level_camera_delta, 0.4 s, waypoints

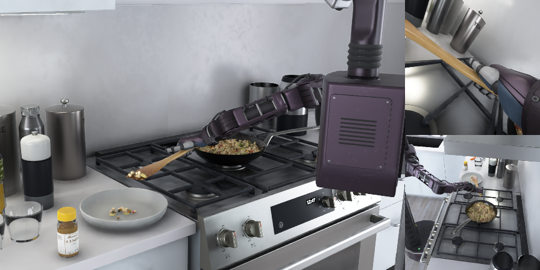R -55 525 1573, -30 95 4, -83 -28 48, 0, tips 54 81 67, 19 39 58, 4 39 55, -10 37 51, -24 40 48. Camera 580, 0 26 96, 100 -2 0

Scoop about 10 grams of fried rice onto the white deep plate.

R474501486502495499500t499500500i501501498m500501498r500501499l500500500
